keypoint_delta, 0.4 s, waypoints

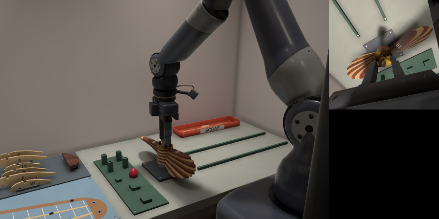R 0 368 876, 0 100 0, 30 0 -95, 34. Base. Camera 476, 0 30 95, 100 0 0

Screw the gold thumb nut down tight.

R500500500466500468534500532 B500500500
